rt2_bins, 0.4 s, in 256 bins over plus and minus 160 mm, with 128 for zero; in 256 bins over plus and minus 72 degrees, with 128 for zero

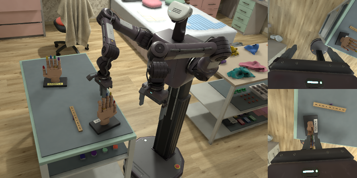R 486 -140 1091, 0 0 -100, -8 -100 0, 14. L 527 245 1266, 0 0 -100, 0 -100 0, 110. Base. Camera 1215 741 1978, -60 -54 -59, -71 69 10

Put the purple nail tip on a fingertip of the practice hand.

0 130 127 138 128 128 125 222 128 128 128 128 128 128 0 128 128 128
